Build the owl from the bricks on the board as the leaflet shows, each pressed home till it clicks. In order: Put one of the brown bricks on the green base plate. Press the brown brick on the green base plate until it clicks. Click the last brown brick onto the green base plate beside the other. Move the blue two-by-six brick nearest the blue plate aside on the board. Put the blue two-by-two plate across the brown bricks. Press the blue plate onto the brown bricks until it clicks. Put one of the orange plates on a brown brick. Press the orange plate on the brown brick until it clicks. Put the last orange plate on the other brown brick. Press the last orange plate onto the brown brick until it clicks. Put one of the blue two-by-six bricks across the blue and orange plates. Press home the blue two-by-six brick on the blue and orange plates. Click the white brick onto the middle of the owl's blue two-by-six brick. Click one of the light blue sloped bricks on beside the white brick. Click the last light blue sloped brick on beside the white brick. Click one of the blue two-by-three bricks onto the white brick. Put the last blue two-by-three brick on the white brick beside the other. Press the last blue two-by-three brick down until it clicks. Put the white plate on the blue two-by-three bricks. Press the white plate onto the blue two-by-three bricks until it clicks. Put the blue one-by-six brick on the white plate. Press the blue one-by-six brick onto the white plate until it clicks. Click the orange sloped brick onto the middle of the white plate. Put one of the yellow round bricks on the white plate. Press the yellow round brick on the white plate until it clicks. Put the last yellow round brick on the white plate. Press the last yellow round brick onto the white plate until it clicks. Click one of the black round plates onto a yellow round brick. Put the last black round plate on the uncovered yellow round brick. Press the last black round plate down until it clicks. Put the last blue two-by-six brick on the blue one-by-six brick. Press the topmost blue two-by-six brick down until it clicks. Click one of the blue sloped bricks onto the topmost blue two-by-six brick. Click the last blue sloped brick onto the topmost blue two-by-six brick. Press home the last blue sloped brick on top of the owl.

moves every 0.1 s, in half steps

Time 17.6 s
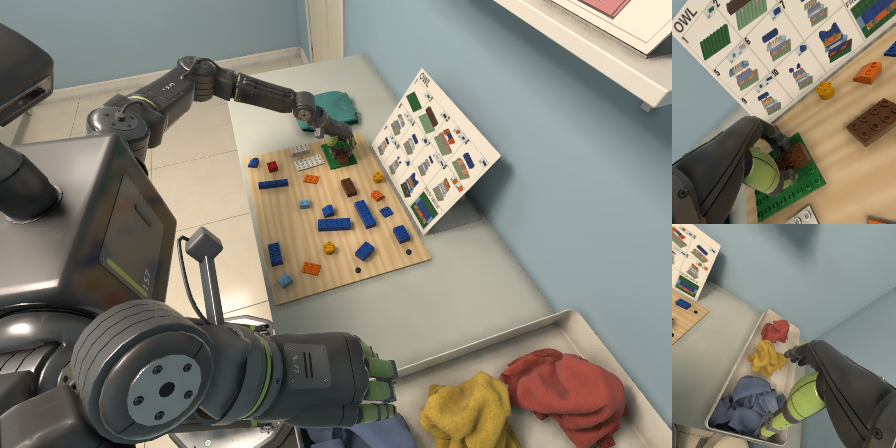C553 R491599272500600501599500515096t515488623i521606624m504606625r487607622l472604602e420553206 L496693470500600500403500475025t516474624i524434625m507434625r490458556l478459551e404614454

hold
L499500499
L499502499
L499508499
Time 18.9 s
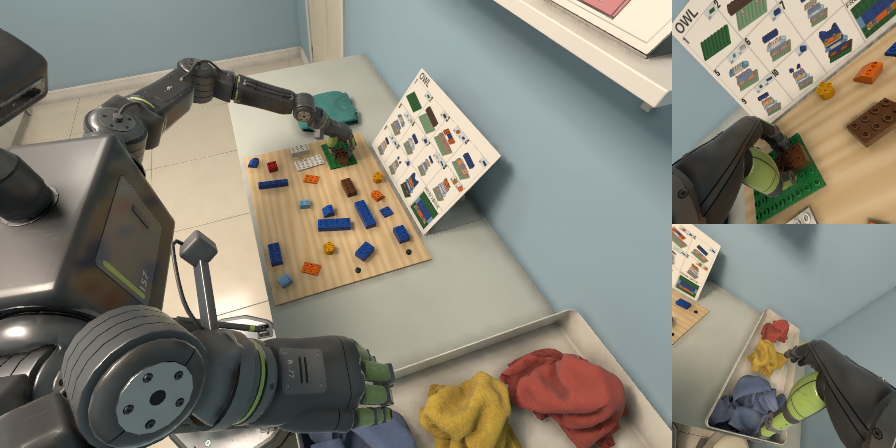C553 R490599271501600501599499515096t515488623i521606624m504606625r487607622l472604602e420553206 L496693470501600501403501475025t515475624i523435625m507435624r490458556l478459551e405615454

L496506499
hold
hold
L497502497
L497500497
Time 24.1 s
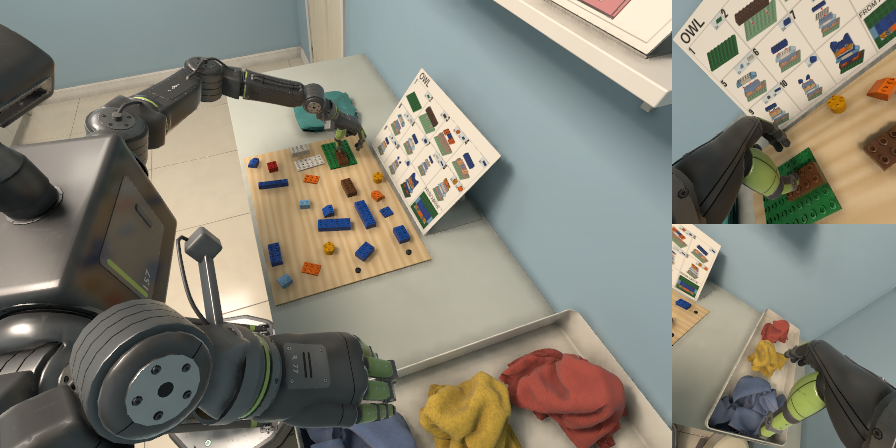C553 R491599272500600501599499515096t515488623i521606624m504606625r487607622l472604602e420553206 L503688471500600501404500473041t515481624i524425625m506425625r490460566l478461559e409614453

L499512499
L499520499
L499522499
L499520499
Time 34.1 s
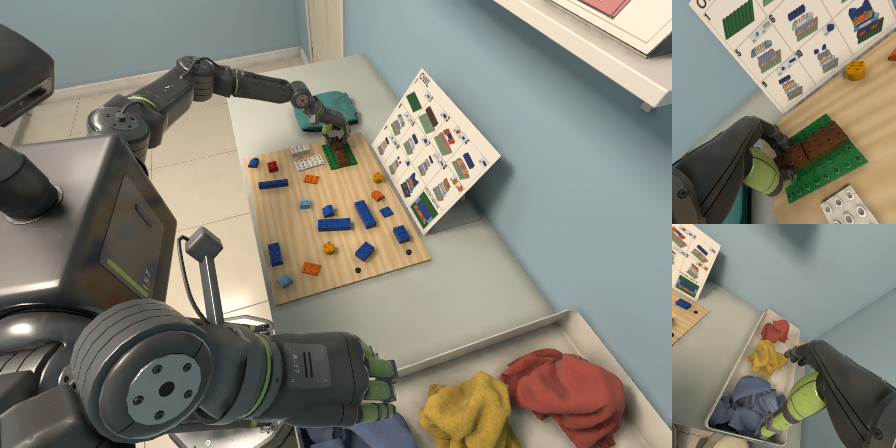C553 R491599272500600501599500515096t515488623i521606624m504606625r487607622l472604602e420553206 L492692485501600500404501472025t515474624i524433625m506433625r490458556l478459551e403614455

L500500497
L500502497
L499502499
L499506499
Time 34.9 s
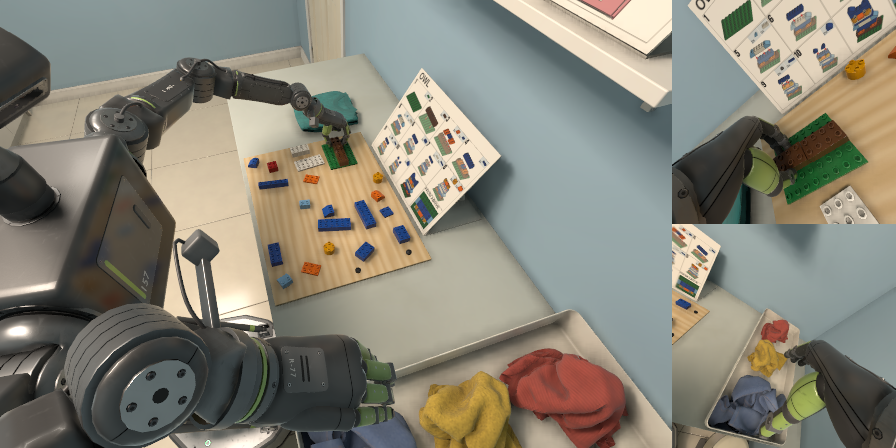C553 R490599272501600501599499515096t515488623i521606624m504606625r487607622l472604602e420553206 L492693485502600501404502472025t515474624i524433625m506433625r490458556l478459551e404615454

L497528500
L497528500
L499524499
L496512499
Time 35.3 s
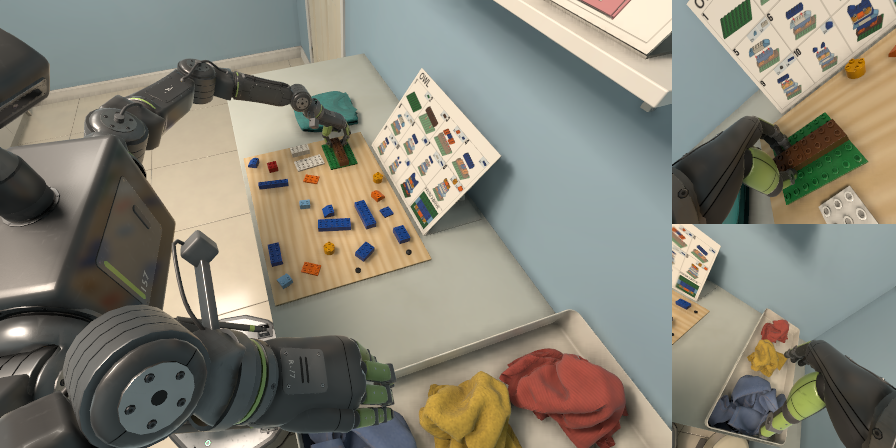C553 R490599271501600501599499515096t515488623i521606624m504606625r487607622l472604602e420553206 L492694485502600501404502472025t515474624i524434625m506433624r490458556l478459551e404615454

L496502499
L497500500
hold
hold
Lt502476493i499511497m500511496r500499500
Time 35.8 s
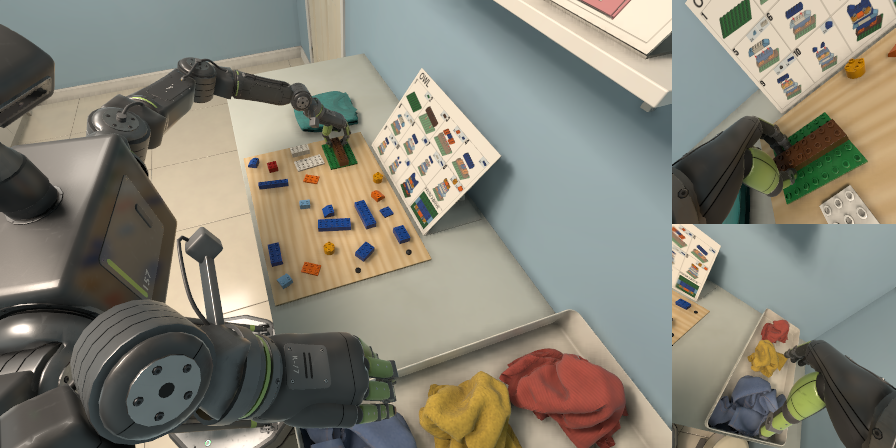C553 R491599272500600501599499515096t515488623i521606624m504606625r487607622l472604602e420553206 L492694485501600501404501473025t515474624i524433625m506433625r490458556l478459551e404615454

Lt501492498i499504499m500504499
L497500497t500501500i500499500m500499500r500501500
Lt500503500i500497500m500497500r500501500
Lt500505500i500495500m500495500
Lt500507500i500493500m500493500r500500503l500500503
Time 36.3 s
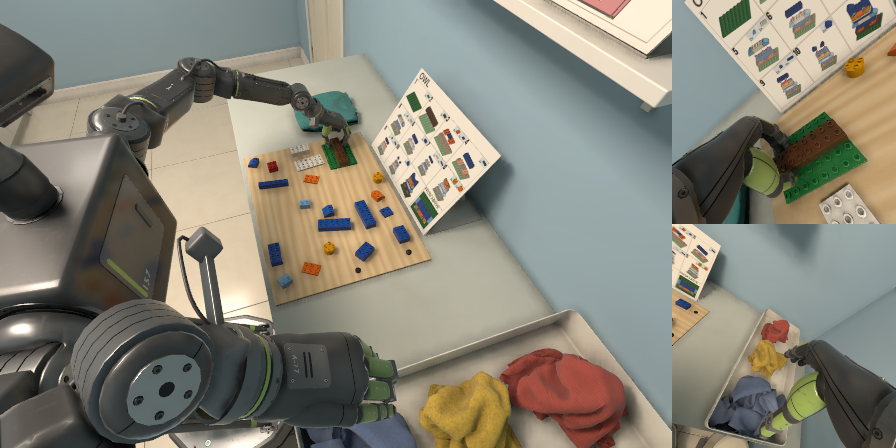C553 R491599272500600501599500515096t515488623i521606624m504606625r487607622l472604602e420553206 L492694485501600501404501473032t515477624i524429625m506429625r490458556l478459551e404615454

Lt500505500i500496500m500496500r500501504l500501503
Lt500502500r500501507l501502506
L500494497l500501504
L500478497r500500504l500500503
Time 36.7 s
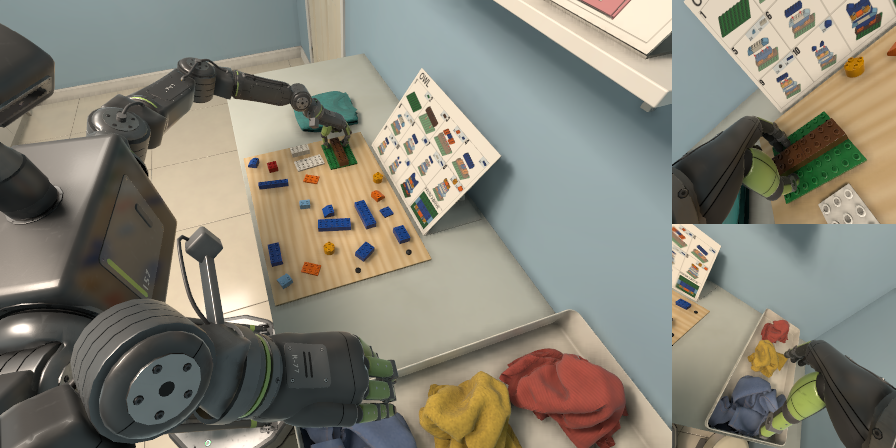C553 R491599272500600501599500515096t515488623i521606624m504606625r487607622l472604602e420553206 L492694485501600501404501473041t515482624i524425625m506425625r490460563l478460556e404615454

L500464494r500500502l500500502
L506464466r500500502
L517470434
L523480409500498500500l501500501
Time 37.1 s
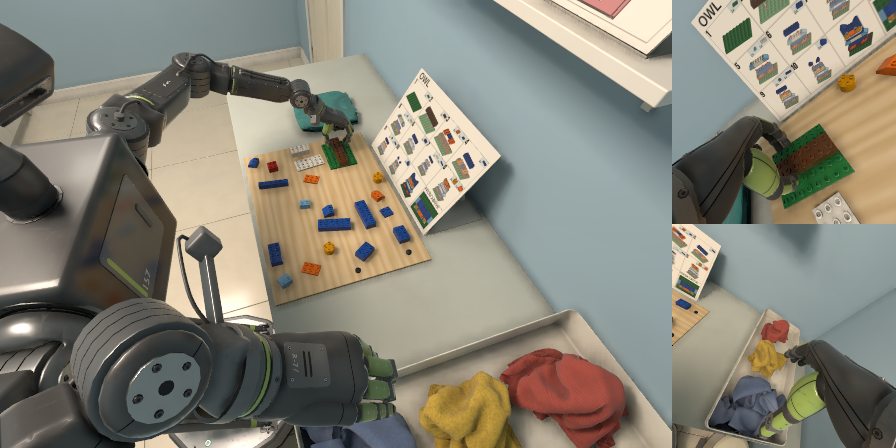C553 R491599272500600501599499515096t515488623i521606624m504606625r487607622l472604602e420553206 L494688477501600501404501473041t515482624i524425625m506425625r490460566l478460558e402612455

L526488397
L526494392500498500500e517498498
L526494392
L529496392499496501500
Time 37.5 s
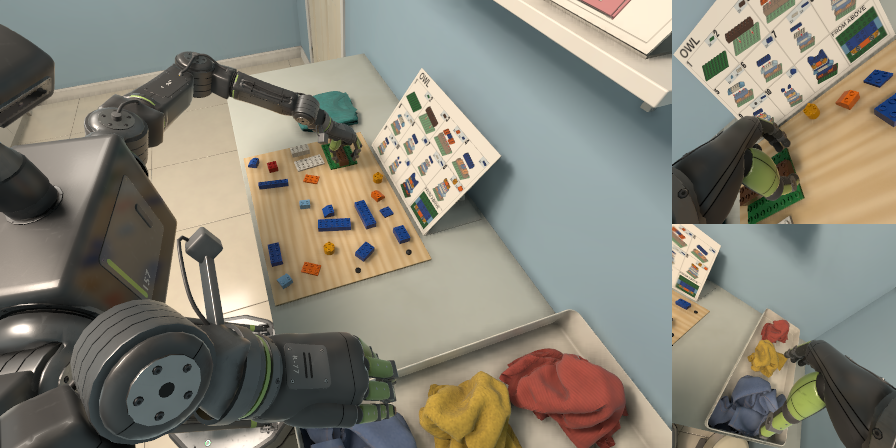C553 R491599272500600501599500515096t515488623i521606624m504606625r487607622l472604602e420553206 L500686454501600502404502472041t515482624i524425625m506425625r490460566l479460559e405612455

L528500393
L528500393
L528500393500498500500
L526502394500496500500
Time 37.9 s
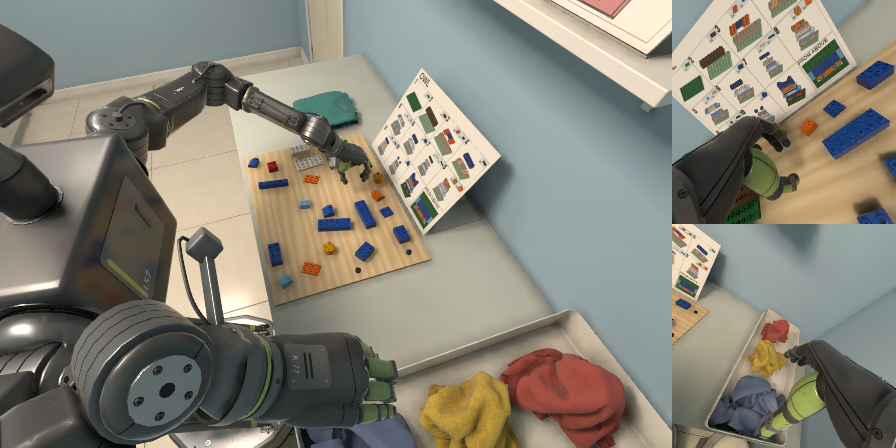C553 R491599272500600501599500515096t515488623i521606624m504606625r487607622l472604602e420553206 L507686431500600501405501469041t515482624i524425625m506425625r490460566l479460559e415617451

L523504400
L519506415500498500500e551518473
L517504431
L512504452
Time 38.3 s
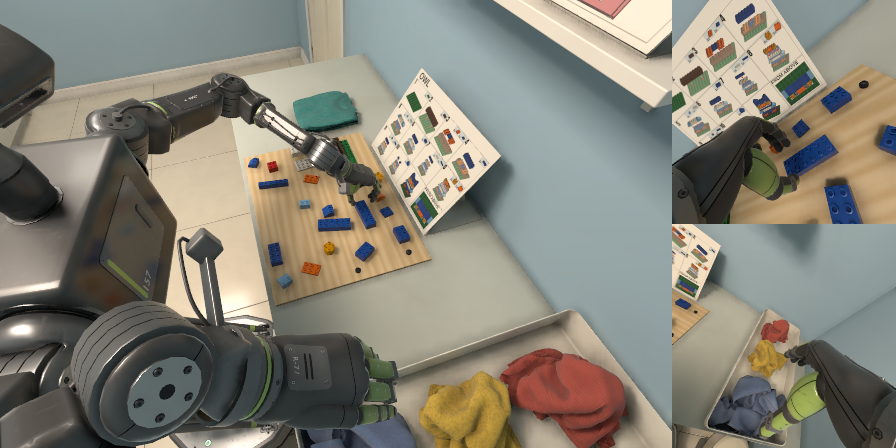C553 R491599272500600501599500515096t515488623i521606624m504606625r487607622l472604602e420553206 L512688412500600501405501467041t515482624i524425625m506425625r490460566l479460559e426621445

L506506469499500501500
L502504484
hold
hold
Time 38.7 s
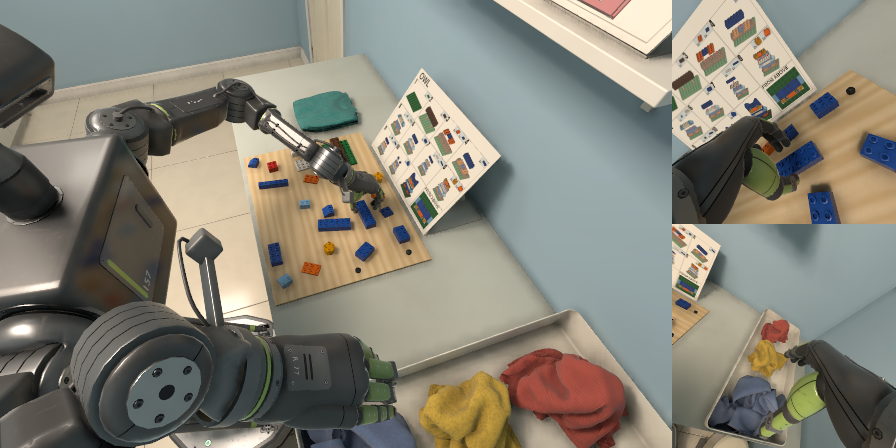C553 R491599272500600501599499515096t515488623i521606624m504606625r487607622l472604602e420553206 L513689408500600501405500467041t515482624i524425625m506425625r490460566l479460559e428623443

hold
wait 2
L497500503
hold
L499498501
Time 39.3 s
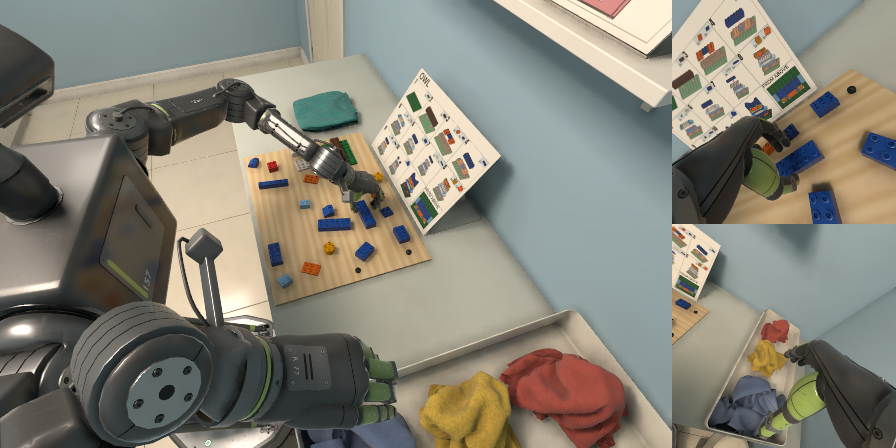C553 R491599272500600501599500515096t515488623i521606624m504606625r487607622l472604602e420553206 L512689408500600501405500467041t515482624i524425625m506425625r490460566l479460559e428623444

hold
hold
L500508500499498499500t500501500i500499500m500499500
L501518501
L501524501
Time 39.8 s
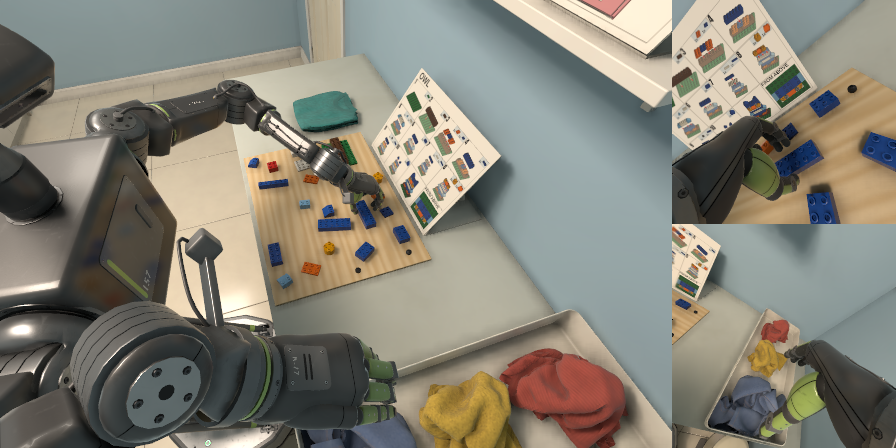C553 R491599272500600501599500515096t515488623i521606624m504606625r487607622l472604602e420553206 L513691408500600500406500467042t515482624i524425625m506425625r490460566l479460559e428624443

L500522500
L500516500
L500510500
hold
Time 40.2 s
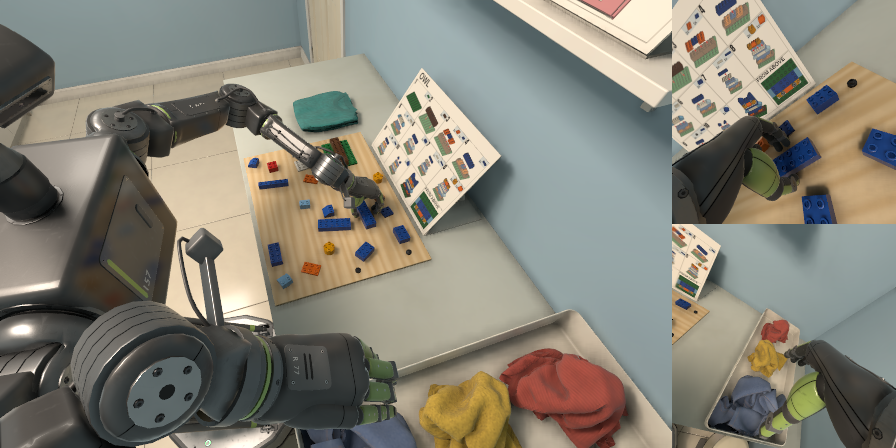C553 R491599272500600501599500515096t515488623i521606624m504606625r487607622l472604602e420553206 L513696408500600500406500467043t515482624i524424625m506424625r490460566l479460559e429626442

hold
L497498500
hold
Lt500495500i500505500m500505500
hold
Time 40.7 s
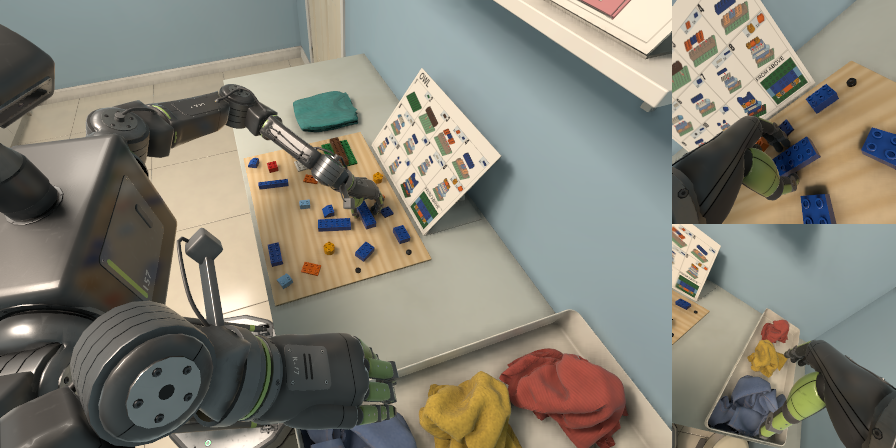C553 R491599272500600501599499515096t515488623i521606624m504606625r487607622l472604602e420553206 L513696408500600500406500467038t515480624i524427625m506427625r490460566l479460559e429626442

Li500505500m500505500
Lt500497500i500505500m500505500
Lt500497500i500504500m500505500
Lt500497500i500505500m500505500
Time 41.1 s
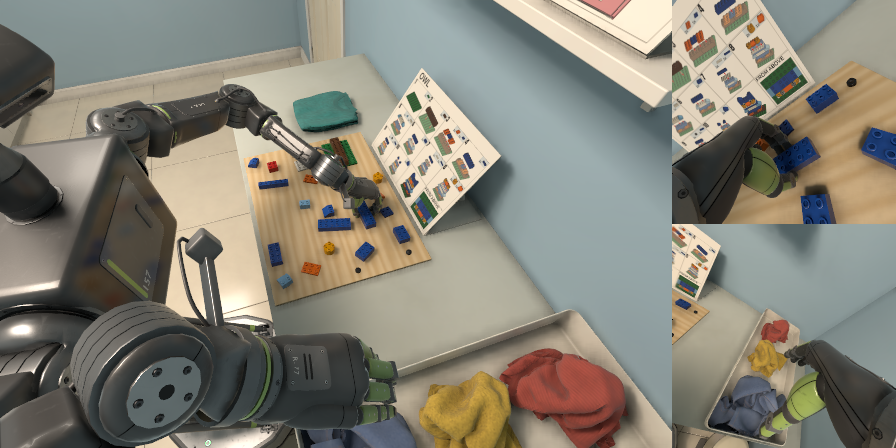C553 R491599272500600501599500515096t515488623i521606624m504606625r487607622l472604602e420553206 L513696408500600500406500467029t515477624i524432625m506432625r490460566l479460559e429626442

Lt500501500i500502500m501500500
Lt501489498i499505499m500505498r500500499
Lt502476493i498510497m499510496r500500497l500500498
Lt503467489i498515495m499515494
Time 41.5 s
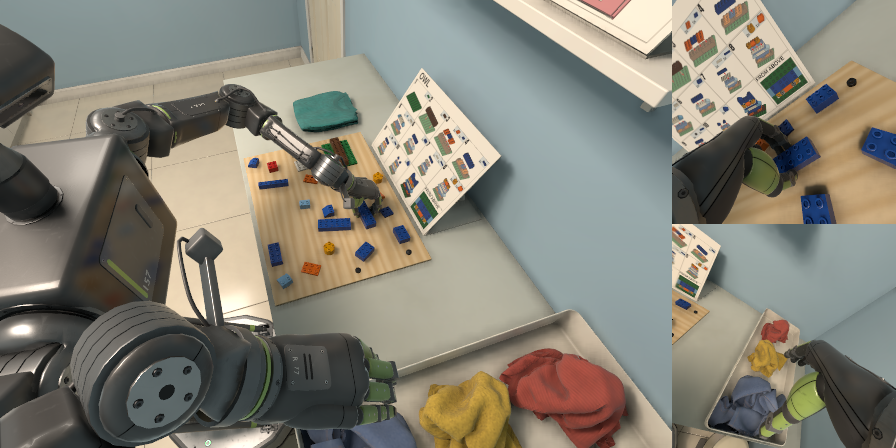C553 R491599272500600501599500515096t515488623i521606624m504606625r487607622l472604602e420553206 L513696408500600500406500467027t515475624i523434625m506433625r490460565l479460559e429626442

L497496500t503470489r500500497l501500497
L494484506t503469489i498517495m499516494r500500497
L488474514l501499498
L472478535r500500497l500500498
